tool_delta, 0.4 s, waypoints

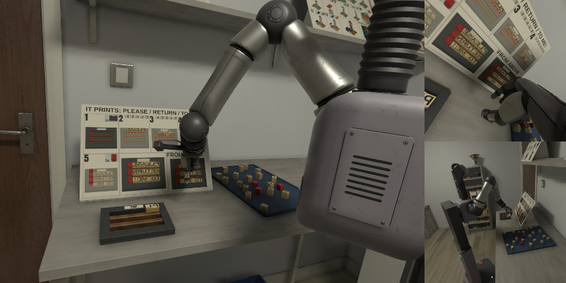R -45 280 695, 2 100 5, -6 -5 100, 16, tips 12 20 104, 13 59 106, 5 37 62, -8 34 55. Base. Camera 379, 2 23 97, 99 -10 0

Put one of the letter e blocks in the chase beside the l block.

R402590500501513541499t501499500i500500500m500500500r500500499 B500500500
